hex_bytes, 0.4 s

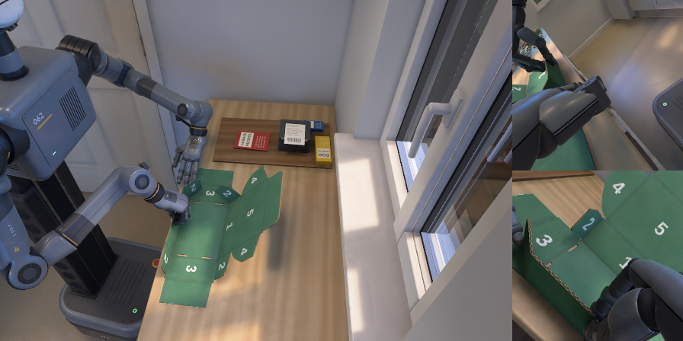R -253 1017 726, -10 99 0, 99 10 5, 0, tips 17 36 124, 24 50 125, 6 49 123, -12 45 119. L -238 1060 977, -1 100 0, 22 0 98, 41, tips 64 -91 69, 34 -145 94, 6 -153 102, -22 -144 97. Base. Camera 1896, 0 74 67, 100 0 0

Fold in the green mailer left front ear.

800800800800800800FFF8008008008008008008008008008008008005B76777F38008008009228008008008008008008008008008077FF7F4800800800
